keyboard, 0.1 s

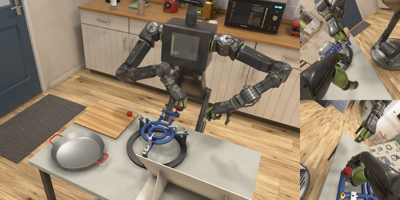R 180 815 1155, 2 100 1, 76 -1 -65, 21, tips 15 26 125, 25 63 126, 6 62 126, -10 43 56, -22 42 51. L 365 802 1036, 1 100 4, 91 1 -41, 66, tips 15 -6 124, 23 -87 125, 6 -87 125, -10 -40 66, -22 -39 60. Base. Camera 967, 2 56 83, 100 -3 0

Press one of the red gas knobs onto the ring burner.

R> x15 thumb 0 -1 0 index 0 2 0 middle 0 1 0
